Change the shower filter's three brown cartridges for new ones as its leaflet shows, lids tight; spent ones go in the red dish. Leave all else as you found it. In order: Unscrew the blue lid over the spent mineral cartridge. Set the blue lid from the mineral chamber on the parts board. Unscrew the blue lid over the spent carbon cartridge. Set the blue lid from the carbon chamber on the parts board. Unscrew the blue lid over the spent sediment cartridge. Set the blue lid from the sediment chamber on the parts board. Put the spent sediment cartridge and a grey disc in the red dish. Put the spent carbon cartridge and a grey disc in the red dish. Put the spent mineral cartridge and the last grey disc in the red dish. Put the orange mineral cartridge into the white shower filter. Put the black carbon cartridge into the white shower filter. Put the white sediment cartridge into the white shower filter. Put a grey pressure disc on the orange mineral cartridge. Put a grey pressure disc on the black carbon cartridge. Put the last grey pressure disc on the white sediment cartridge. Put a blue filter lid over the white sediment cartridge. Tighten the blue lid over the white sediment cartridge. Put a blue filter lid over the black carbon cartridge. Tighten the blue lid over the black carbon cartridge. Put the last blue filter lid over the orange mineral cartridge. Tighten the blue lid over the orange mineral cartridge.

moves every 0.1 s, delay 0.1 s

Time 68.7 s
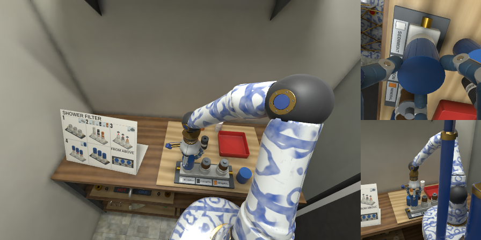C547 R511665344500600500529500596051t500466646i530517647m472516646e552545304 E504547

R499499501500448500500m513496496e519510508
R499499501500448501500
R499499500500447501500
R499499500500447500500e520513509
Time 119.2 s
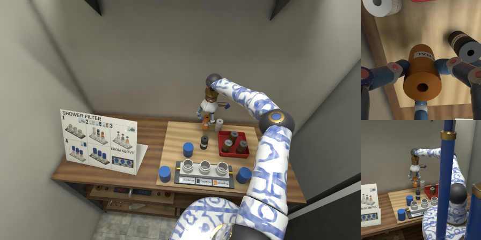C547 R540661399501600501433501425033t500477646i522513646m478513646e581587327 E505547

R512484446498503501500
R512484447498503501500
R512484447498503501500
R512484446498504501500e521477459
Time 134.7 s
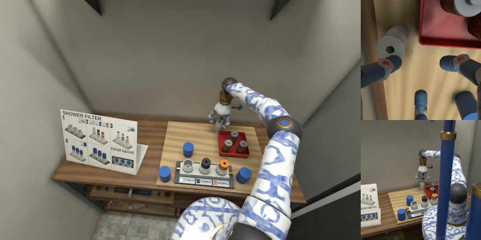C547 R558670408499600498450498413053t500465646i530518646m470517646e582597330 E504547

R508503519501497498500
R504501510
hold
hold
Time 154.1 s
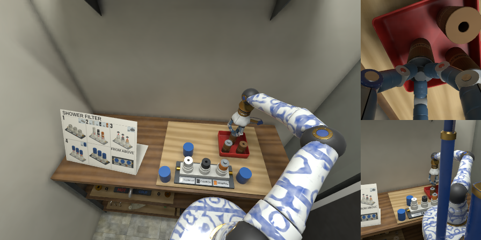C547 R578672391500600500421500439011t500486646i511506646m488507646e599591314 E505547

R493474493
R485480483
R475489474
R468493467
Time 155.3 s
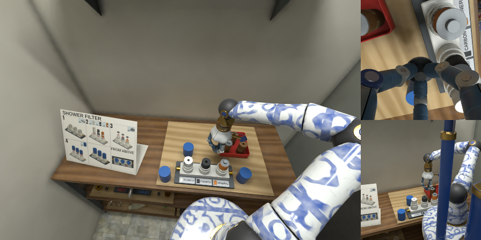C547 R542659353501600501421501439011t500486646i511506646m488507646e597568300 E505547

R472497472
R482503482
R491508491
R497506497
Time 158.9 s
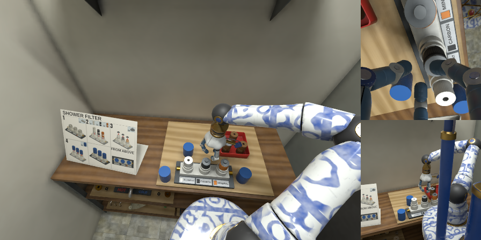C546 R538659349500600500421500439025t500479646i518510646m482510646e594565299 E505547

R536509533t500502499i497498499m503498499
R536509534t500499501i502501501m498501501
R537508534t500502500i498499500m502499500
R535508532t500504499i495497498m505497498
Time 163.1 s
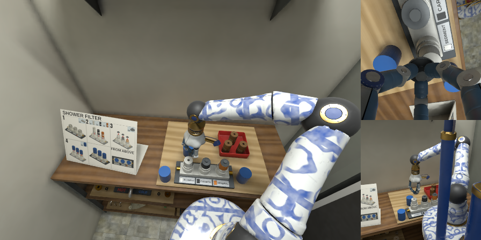C546 R514655346501600501421501439011t500487646i512507646m488507646e581562310 E505547

R493513496
R499508499
R500503500
hold
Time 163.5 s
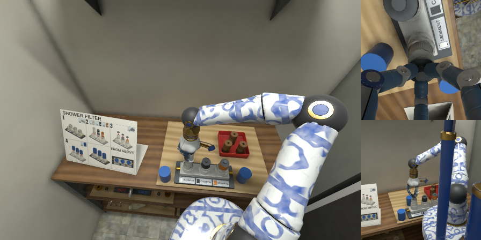C547 R511660345500600500421500439011t500487646i512507646m488507646e577563314 E505547

hold
R501504500i490495495m509493495e503505503
R501508500
R500510500
R500509500
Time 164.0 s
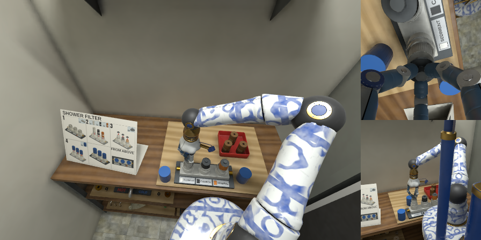C547 R511662345500600500421500439011t500487646i512507646m488507646e578565315 E505547

R500508500
R500507500
R500504500
hold
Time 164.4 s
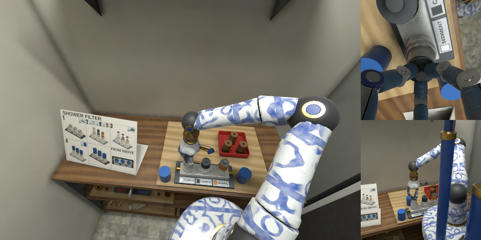C547 R511666345500600500421500439011t500487646i512507646m488507646e577567316 E505547

hold
R500500500t500504498i495497497m505497497
R500499500t500499500i499500500m501500500
R500498500i501500500m499500500
R500498500
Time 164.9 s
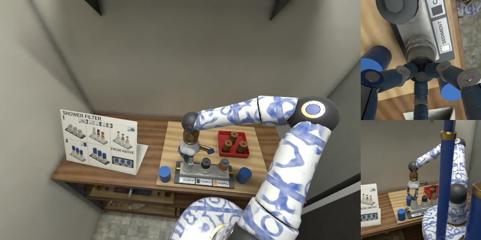C547 R511666345500600500421500439013t500486646i512508646m487508646e577566316 E505547

R500498500t500500499i501500500m499500500
Rt500499500i501501500m499501500
Rt500492500i507504500m493504500
Rt500491500
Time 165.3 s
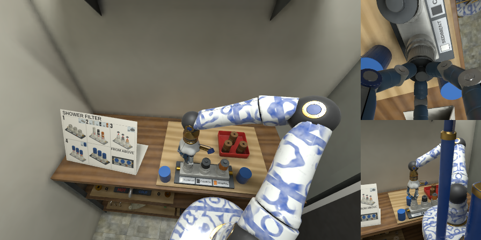C547 R511665345500600500421500439018t500483646i515509646m485509646e577566316 E505547

Rt500493500i505503500m495503500
Rt500498500
hold
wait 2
R500493500
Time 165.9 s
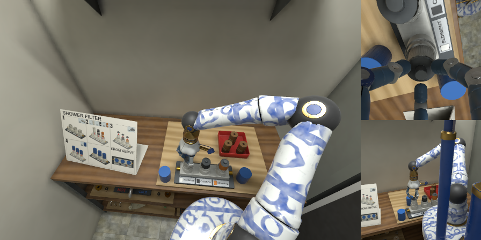C547 R511665345500600500421500439030t500477646i520512646m480512647e577566316 E505547

R499485500500499500500
R494476498500498500500
R486473496500495500500t500496500i503502500m497502500
R473488493500488500500t500491500i508504500m492504500
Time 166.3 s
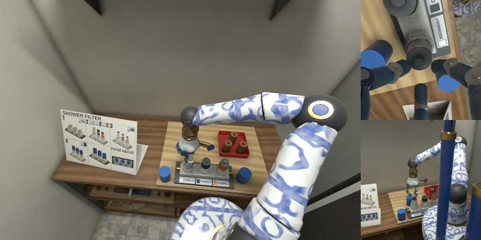C547 R509657344500600500422500437030t500477646i520512646m480512647e577563314 E505547

R462508490499480500500t500486500i512507500m488507500e476512524
R456520488499478500500t500484500i515508500m486508500e469519531
R456524488500478500500e465520530
R463527489501479500500e467521526
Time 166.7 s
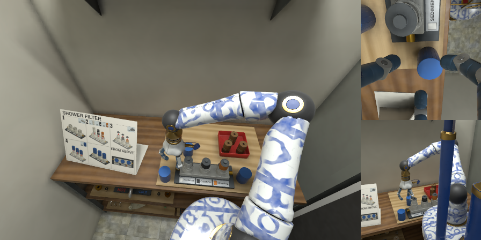C547 R492661340501600500443500418061t500461646i533519647m467519647e567567322 E505547

R472530492501481501500
R484526496500485501500i501501500
R494518498500490501500
R499509499
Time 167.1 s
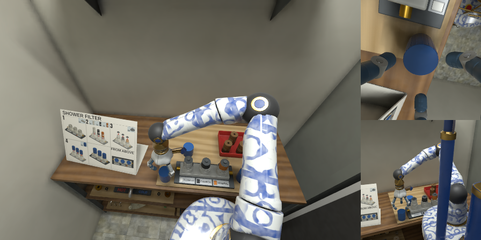C547 R482673337501600500467500405069t500457646i537521646m463521647e555577332 E505547

hold
hold
hold
hold
R500504500
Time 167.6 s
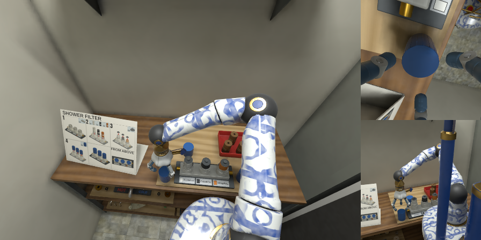C547 R482674337500600500468500405069t500457646i537521646m463521647e555577332 E505547

R500510500
R499516500
R500520501t500502500i498499500m502499500
R500518500t500504500i496498500m504498500
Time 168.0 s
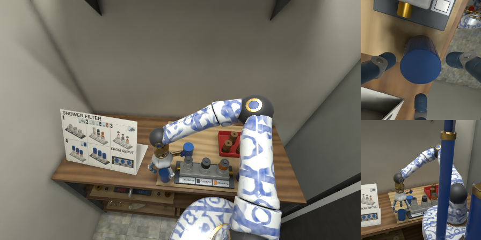C547 R482679337500600500468500405069t500457646i537521646m463521647e554579333 E505547

R500512500t500504500m504498500
Rt500504500i496498500m504498500
R500501500t500504500i496498500m504498500
Rt500504500i496498500m504497500
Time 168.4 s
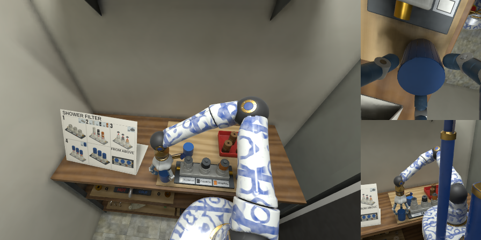C547 R482684337500600500468500405060t500462646i533519646m467519647e552581335 E505547

Rt500504500i496498500m504497500
Rt500504500i496498500m504497500
Rt500502500i497498499m504498499
R500499500t500507498i490494497m510494497
R500492500t500513496i483490494m517490493e503499499
R501482500t500514495i482490493m519490492
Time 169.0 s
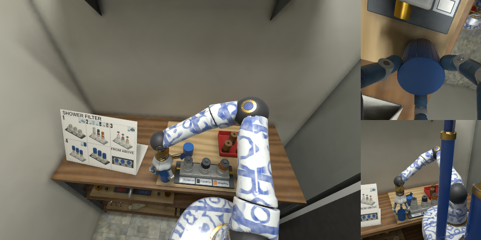C547 R481684337500600500468500405053t500466647i530517646m470517647e552581335 E505547

R503468501m518490493
R505455502500499500500
R511450503500493500500e521479483
R517449505500486500500e527484483
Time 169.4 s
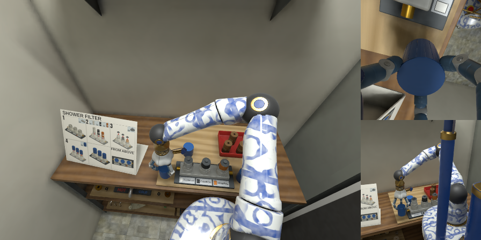C547 R483671337500600501468500405051t500467646i529517646m471516646e556574330 E505547

R524451507500481500500e531488482
R529454508499478500500e533493482
R532455510499476499500e533497482
R534457510500474499500e531500483
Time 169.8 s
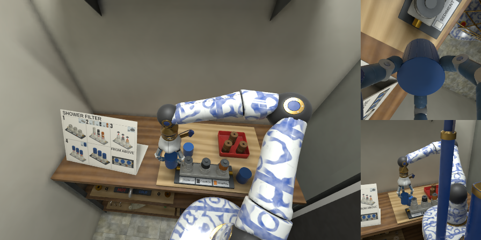C547 R492649340499600500494500400051t500467646i529517646m471516646e570569322 E505547

R535463510500470499500
R535474510500467500500
R525504507500467500500
R514530504500470499500
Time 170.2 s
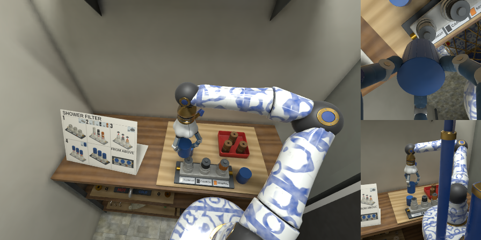C547 R508634345499600501543501410051t500467646i529517646m471516646e586574316 E504547

R505532502500479499500
R501522500500488499500e503516508
R500511499500495500500
hold
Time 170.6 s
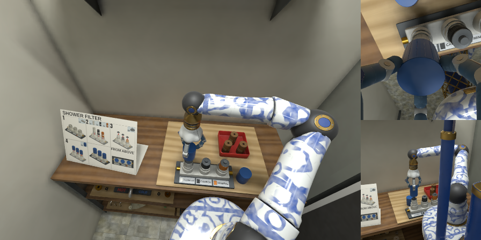C547 R511645345500600500565500424051t500467646i529517646m471516646e587580319 E505547

hold
hold
R500503499
R501507499
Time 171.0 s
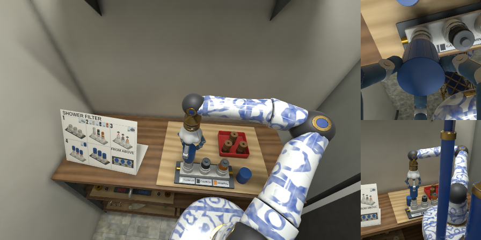C547 R511646345500600500566500425051t500467646i529517646m471516646e588581319 E505547

R501513499
R501518499
R500515499
R500509499
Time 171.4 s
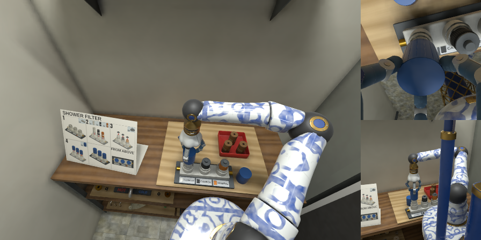C547 R511653345500600500566500425051t500467646i529517646m471516646e588583320 E505547

R500504499i483489493m518491493
R500501500
hold
hold
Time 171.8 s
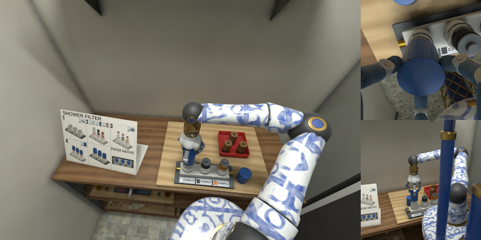C547 R511654345500600500566500425051t500467646i529517646m471516646e588584321 E505547

R500507500
R499514500
R499517500
R500517500e500509504
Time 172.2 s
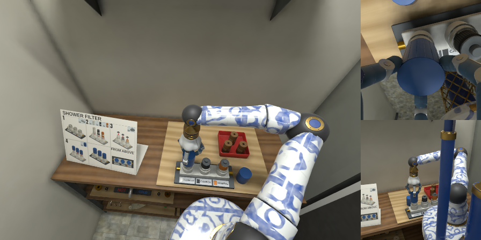C547 R511658345500600500566500425051t500467646i529517646m471516646e588585321 E505547

R500514500e500510504
R501510500
R500505500
R501502500
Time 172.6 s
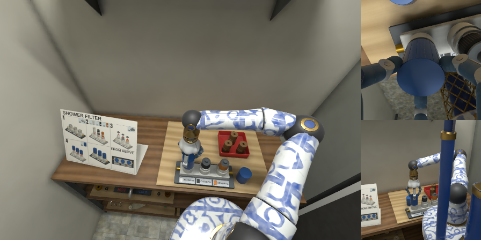C546 R511664345500600500566500425051t500467646i529517646m471516646e588589323 E505547

hold
hold
R501502501500515500500t500512497i485491495m516492495
R501502501500531499500t500511497i486492496m515493495
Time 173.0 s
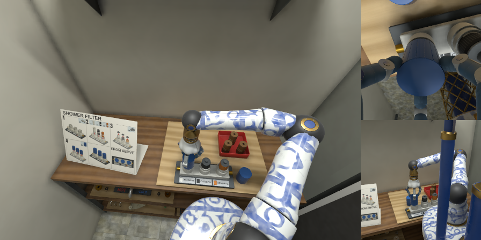C546 R511664345500600500564500423051t500466646i529516646m471516646e588589323 E505547

R501502500500544499500t500510497i487492496e497490498
R501502501500553500500i488493496m514493495
R501502501499557500500m513493496
R501502500499557500500t500509498e494484495
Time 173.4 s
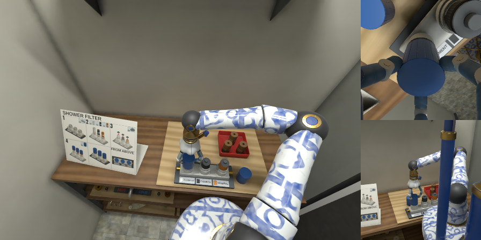C547 R511664345500600500500500400051t500467646i529517646m471517646e586584322 E505547

R501502500500557500500m513493496
R501502500500558500500e493484495
R501502500499558500500i489493497
R501502500499557500500
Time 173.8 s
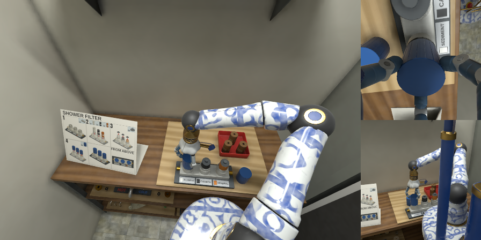C547 R511664345500600500418500443051t500467646i529517646m471517646e583574319 E505547

R501502500499557500500e489481493
R501502500499558500500t500508498
R501502500499558500500e487482493
R501502500499557500500
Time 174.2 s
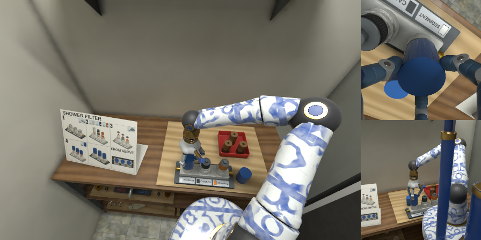C547 R511664345500600500401500515051t500467646i530517646m471517646e578567316 E505547

R501502500500557500500e484482493
R500502500500558500500
R500503500499557500500i487494496m511492497
R500502500499557500500e481484492
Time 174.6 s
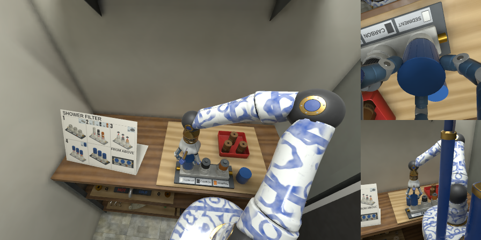C547 R511664345500600500447500585051t500467646i530517646m472517646e572559313 E505547

R500502500500557500500
R501502500500558500500e480486491
R501502500500558500500
R501502501499556500500
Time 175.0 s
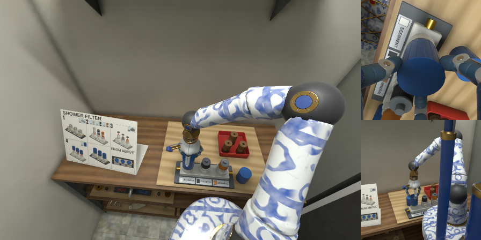C546 R511664345500600500530500596051t500466646i530517646m471516646e563551309 E504547

R500502501499548500500e483492495
R500503501500539500500t500507498i490496498m508495498
R500502501500527500500t500503499i497499499m503499499
R500502501500515500500t500500499i501500500m500501500
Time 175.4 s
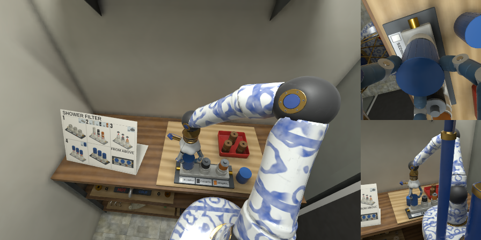C546 R511664345500600500582500557051t500465646i529516646m471516646e555547305 E505547

R501501501500507500500t500499500i502501500m500501500
R501499500500500500500t500498500i502501500m499501500
R500495500501486500500t500498500i502502500m498501500e507501499
R500492500501470500500t500495500i505503500m495504500e513502500
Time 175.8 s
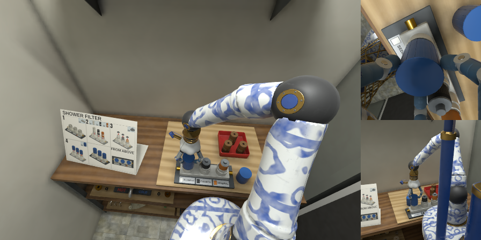C547 R511664345500600500585500553056t500463646i531517646m469517646e554546304 E505547

R500492500500456500500m495503500e517505503
R500494500500447500500i503502501e520510506
R500497500500443500500e521513508
R500499500500443500500i501501501
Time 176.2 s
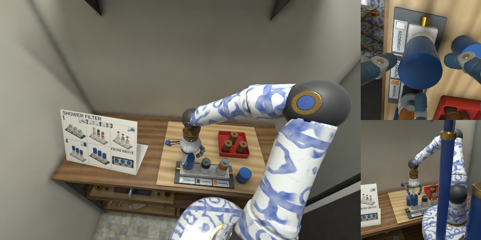C547 R511661345500600500531500595066t500459646i536520646m465520646e561549305 E504547

R500500500500443500500e521517511
R500500500500443500500m499501501
R500500500500443500500e521520511
R500500500500442500500
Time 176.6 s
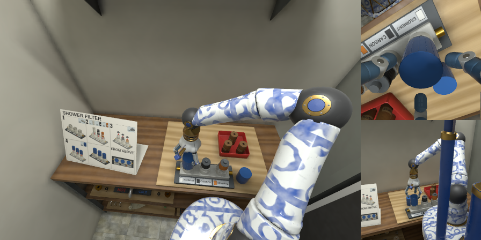C547 R511661345500600500447500585067t500458646i536521647m464521647e570555310 E505547

R500501500500443500500e518521511
R500501500501443500500
R500500500501443500500e515521510
R500500499500443500500
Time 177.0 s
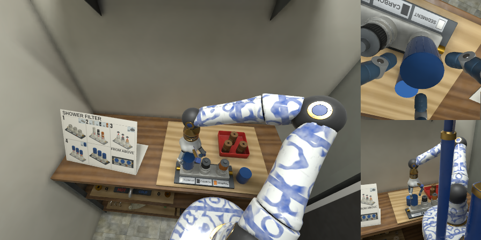C547 R511661345500600500401500513068t500458646i536521647m463521647e578565314 E505547

R500500499500442500500e512522509
R499500500500442500500
R500500500500443500500e509521507
R500500500501443500500
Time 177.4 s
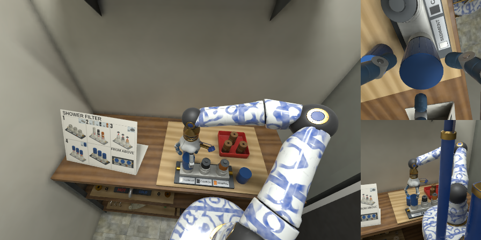C547 R511661345500600500426500432068t500458646i536521647m463521647e584574318 E505547

R500500500501442500500e507520507
R500501499501442500500
R500504500500443500500e505520507
R500506500500444500500t500502501i497499500m503498500e504521507
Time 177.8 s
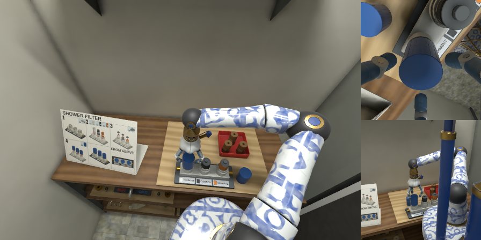C547 R511661345500600500505500400068t500458646i536521647m463521647e587583321 E505547

R500508500500452500500t500504501i495497500m505497500e503518506
R500508499501463500500e502513504
R500504499501479500500t500505500i495497500m505497500
R500501500500493500500t500506500i495497500m505497500
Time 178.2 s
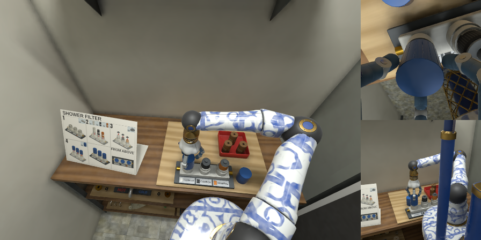C547 R511665345500600500564500424059t500462647i532519647m467519647e588591324 E505547

Rt500506500i495497500m505497500
Rt500501500i495497500m501500500
R500500500500503500500t500504498i496498498m505497498
R500500500500515500500t500508497i491495496m510494496
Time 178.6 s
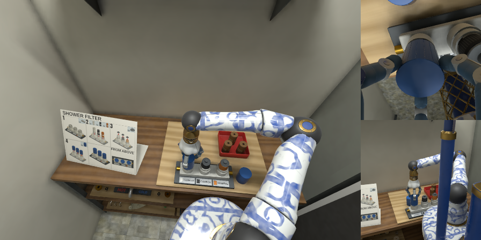C547 R511665345500600500566500425053t500465647i529517647m469518647e588591324 E505547

R500500499500530500500t500512497i487493495m515491495
R500500499500543500500t500511497m514491495e498490497
R500499499500552500500
R500499500499556500500m512491496e496485496
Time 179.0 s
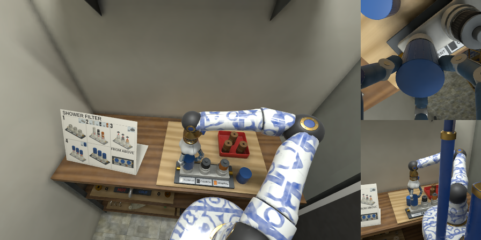C547 R511665344500600500521500402051t500466647i529516646m471517647e588588323 E504547

R500500499499557500500
R500499499500557500500e494483495
R499499499500557500500
R499500500499557500500e492484496
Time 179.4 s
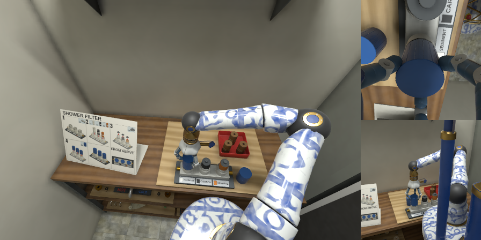C547 R511665344500600501440501420051t500466646i528516646m471517647e585581321 E504547

R499500500499557500500
R499499500499557500500e490482495
R499500500499557500500
R499500500499557500500e489482493
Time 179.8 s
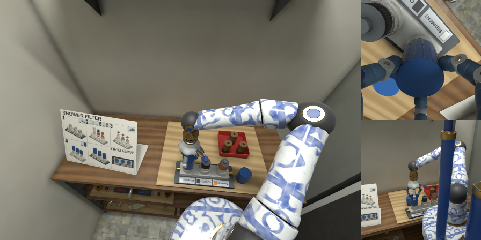C547 R510665344500600500400500505051t500466646i528516646m471517647e580570318 E504547

R499499500500556500500
R500500501500556500500e487482493
R500500501500556500500
R500499501499557500500e485482492
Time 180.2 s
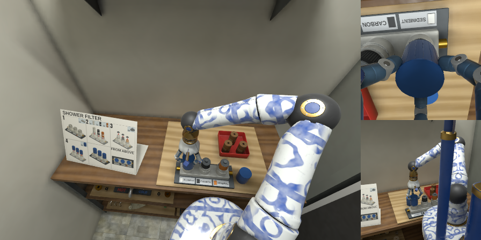C547 R510665345501600500430500572051t500466646i528516646m471517647e575564316 E504547

R500499500499557500500
R500500501500556500500i487495496m512491496e483483491
R500500501500557500500
R500499501500557500500e482485490
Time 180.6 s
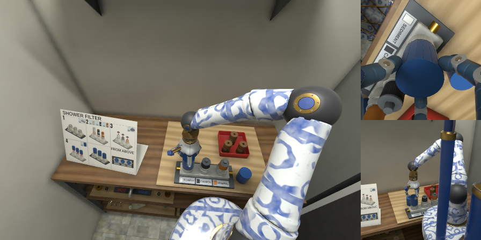C547 R510665345501600500520500598051t500466646i528516646m470517647e565554311 E505547

R500500501500555500500
R501500500500547500500
R501499500500537500500t500508498i491495497m510493497e489491494
R500499500500525500500t500503499i497498499m504498499
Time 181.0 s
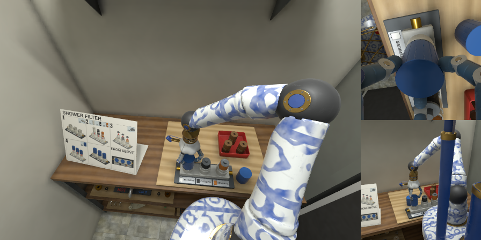C547 R511665345501600500576500565051t500466647i528516646m470516647e559550308 E505547

R500499500500515500500t500499500i501500500m499500500
R500498500500507500500t500499500i501501500m499501500
R500497500500499500500t500498500i501501500m498501500
R500494500500485500500t500498500i502502500
